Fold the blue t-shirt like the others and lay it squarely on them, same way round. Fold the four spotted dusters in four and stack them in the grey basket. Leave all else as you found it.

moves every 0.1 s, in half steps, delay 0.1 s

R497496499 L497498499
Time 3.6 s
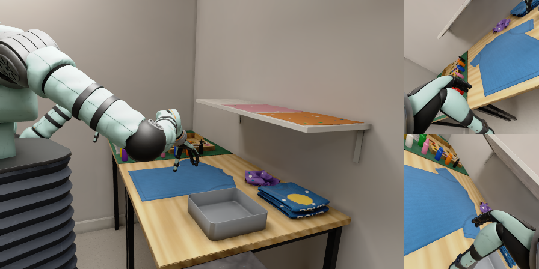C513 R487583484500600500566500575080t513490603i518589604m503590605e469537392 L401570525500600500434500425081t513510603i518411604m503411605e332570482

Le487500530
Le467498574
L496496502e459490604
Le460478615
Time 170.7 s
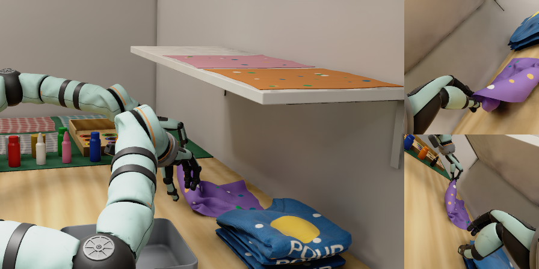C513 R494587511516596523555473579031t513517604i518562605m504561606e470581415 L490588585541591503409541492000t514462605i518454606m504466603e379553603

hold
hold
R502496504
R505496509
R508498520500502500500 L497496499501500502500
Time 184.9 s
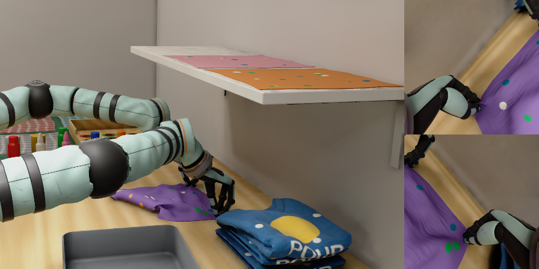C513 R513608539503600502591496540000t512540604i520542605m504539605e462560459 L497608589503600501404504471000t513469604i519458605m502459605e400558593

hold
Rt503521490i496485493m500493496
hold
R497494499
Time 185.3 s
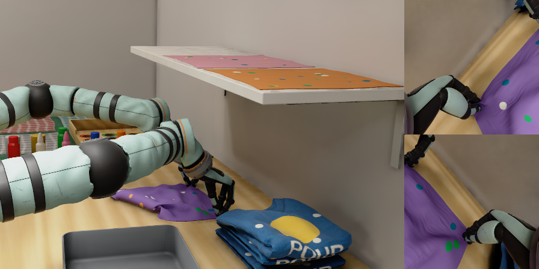C513 R513608539503600502591496540000t513541604i519542606m506539605e462560458 L497608589503600501404504471000t513469604i519458605m502459605e400558593

R497488499499500503500
R499486498
R498486496
R498488496
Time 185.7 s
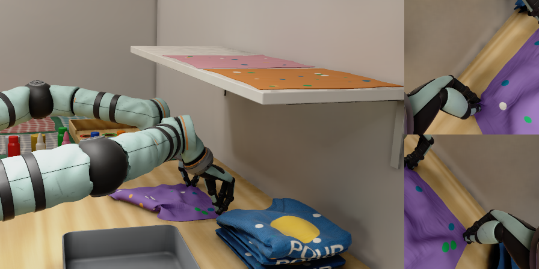C513 R512605539502600501591497540000t513541604i519543606m506539605e461559459 L497608589503600501404504471000t513469604i519458605m502459605e400558593

hold
Rt500497500i499499499m497502500
Rt500496500
Rt500497500i499498499
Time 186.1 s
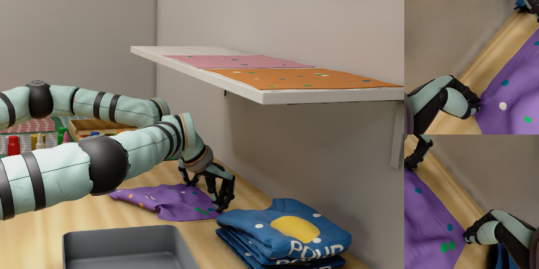C513 R513605539502600501591497540000t512538604i519544606m504540604e461559459 L497608589503600501404504471000t513469604i519458605m502459605e400558593

Rt500502499i499496499
R500498500499500503500t500497499i500501500m499506501
R501498502t500487500i501509500m499515502
R500498504499500503500t500481501i501514501m499516502
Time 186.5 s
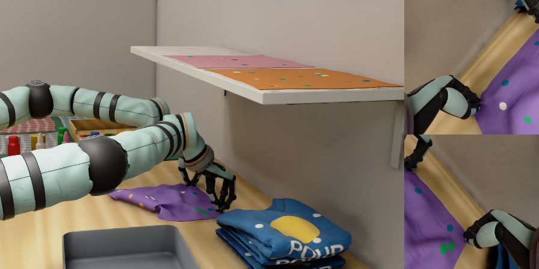C513 R513605540501600501591499540000t512535604i519546606m503545605e461560461 L497608589503600501404504471000t513469604i519458605m502459605e400558593

R502498504t500483501i500514500m500513501
R504498503499500503500t500490500i499509499m501508499
R502500504497500504500m501504499
R500504500497500504500t501499500i499501499
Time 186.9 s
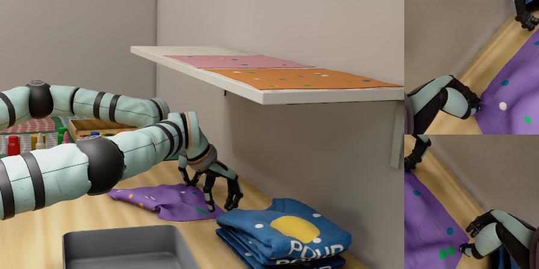C513 R514606541498600499591502540028t512519604i518560605m503559605e458561465 L497608589503600501404504471000t513469604i519458605m502459605e400558593

R499506498
R498506496
R498506496501500502500
R498506496
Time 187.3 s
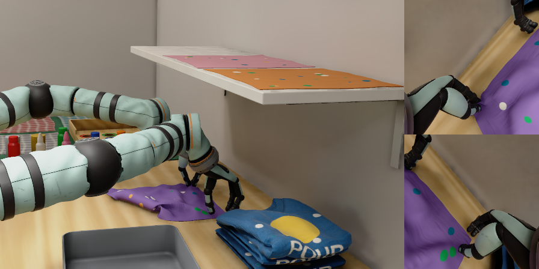C513 R514607541497600499591503541028t513519604i518559605m503559605e458562466 L497608589503600501404504471000t513469604i519458605m502459605e400558593

hold
R497500495
hold
hold
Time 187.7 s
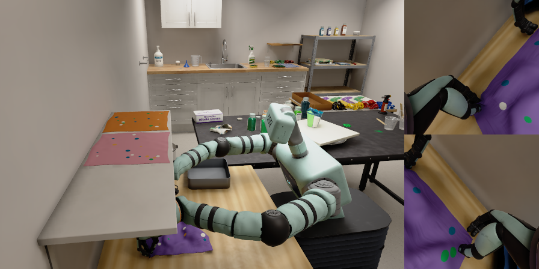C522 R450676475503600500402503482028t513519604i518559605m503559605e522631535 L455676425496600500600504507000t513469604i519458605m502459605e549627398

R505498503t500503500i500499500m500498500
R508500503t500506500i500496500m500495500
R510500505
R510498505t500505500i500496500m500495500
R510498505t500504500i500496500m500495500
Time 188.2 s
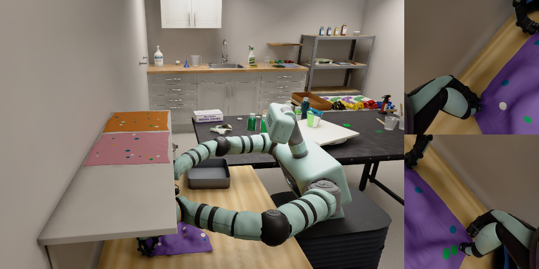C522 R451676475503600500402503482019t513524605i518557605m503555605e522630537 L455676425496600500600504507000t513469604i519458605m502459605e549627398

R508500503t500504500i500496500m500495500
R508500503t499504500i500496500m500495500
R508500503t499504500i500496500m500495500
R507500505t500504500i500495500m500495500
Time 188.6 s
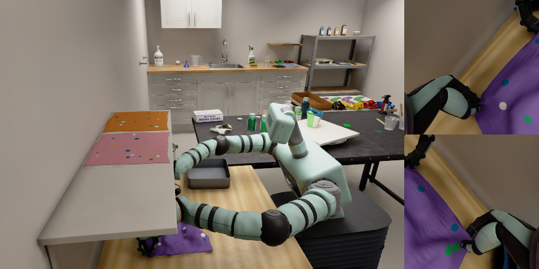C522 R452676475503600500402503482009t513529604i518553605m503549605e521630538 L455676425496600500600504507000t513469604i519458605m502459605e549627398

R507500505t500504500i500495500m500495500
Rt500505500i500495500m500495500
Rt500505500i500495500m500495500
Rt499505500i500494500m500494500
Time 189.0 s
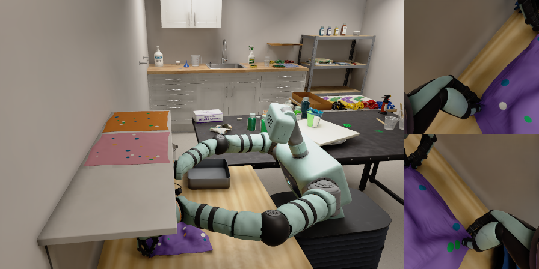C522 R453676475503600500402503482001t513532605i518548606m503544606e521630539 L455676425496600500600504507000t513469604i519458605m502459605e549627398

Rt499507499i500493499
Rt499502499i500492498
Rt500508498i499494498m501496498
Rt501516494i498490496m501494496
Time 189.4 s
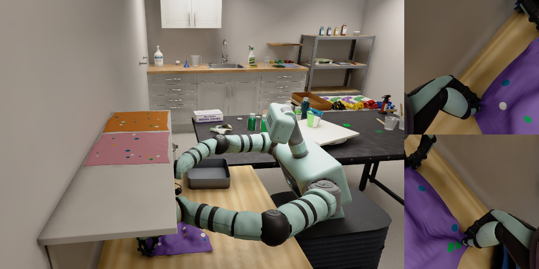C522 R453676475503600500402503482000t513532606i518544606m503541607e521630539 L455676425496600500600504507000t513469604i519458605m502459605e549627398

Rt502524491i498486494m501492495
Rt502526489i499484493m501491495
R503500503i499484493
hold
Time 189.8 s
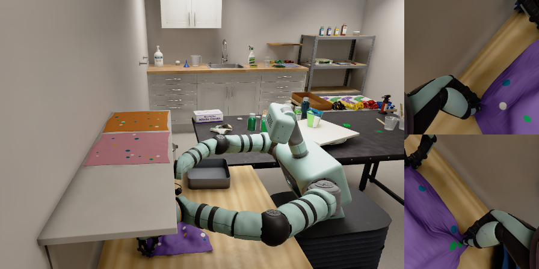C522 R453676475503600500402503482000t512534605i516545606m502540606e521630539 L455676425496600500600504507000t513469604i519458605m502459605e549627398

hold
R505494503e504494499 L506496500
R510486505500498503500 L510488502498502501500
R517472504498496507500 L520474504498504504500
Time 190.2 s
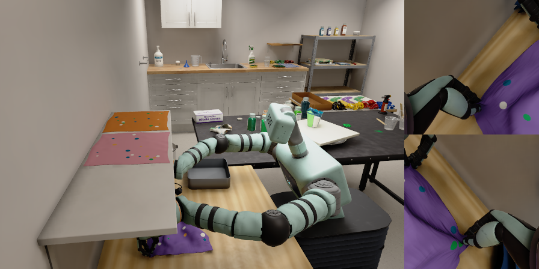C522 R454675475503600500402503481000t513534605i517545606m502540606e521627540 L456675425496600499600504506000t513469604i519458605m502459605e550626397

R526462506498496510500 L531462505500504506500e523478483
R539460509498494513500 L543458508501506507500
R548462509498494513500 L552462508501508507500
R553470510496494511500 L558472509499508508500
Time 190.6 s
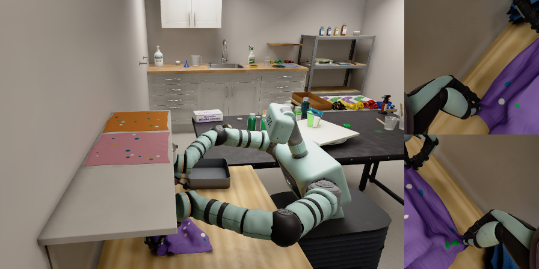C522 R462667476492600498403492477000t513534605i517545606m502540606e520620550 L466667426490599500599510501000t513469604i519458605m502459605e558621391

R556478507496494511500 L562478507499508508500
R559480507496494511500 L562478507501508507500
R559478507498494510500 L562478507501508507500
R558478509498492507500 L562478507500508506500
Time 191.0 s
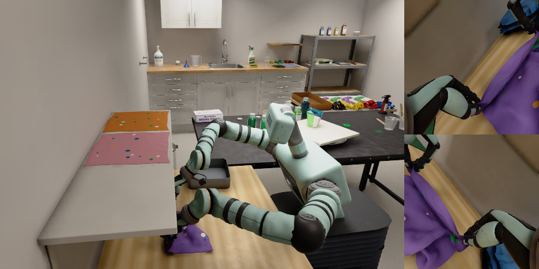C522 R473663477484599496405484473000t513534605i517545606m502540606e521614558 L477663427484599500599516495000t513469604i519458605m502459605e569619383

R556476507498492504500 L561476506501508504500
R556476507500492503500 L559474507501508504500
R553474507498492501500 L558474509500510503500
R549476508498492501500e507478515 L553474507500508500500
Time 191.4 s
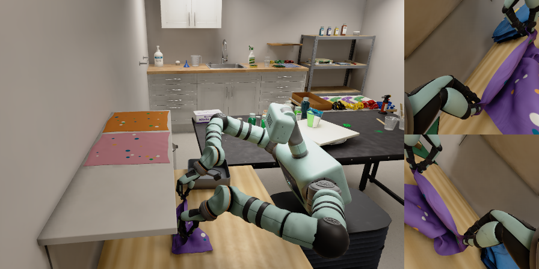C522 R485658478481598493408480467000t513534605i517545606m502540606e523609564 L490658428480598502597520489000t512469604i519458605m502459605e581618378

R542480506498494501500 L545478506500506500500
R531484505 L531484505501504502500
R518490503500498500500 L518490503500504500500
R508494501 L510494502
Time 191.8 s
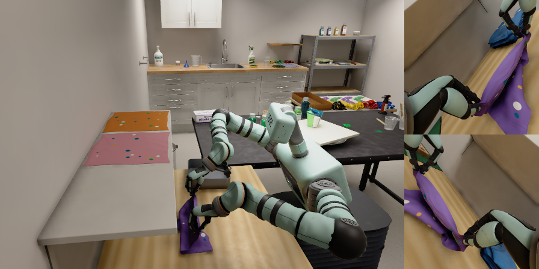C522 R492655479480598492409479464000t513534605i517545606m502540606e524605565 L497655428479598502597521485000t512469604i519458605m502459605e587617377

R504496502
hold
hold
hold
R503490503 L503488503
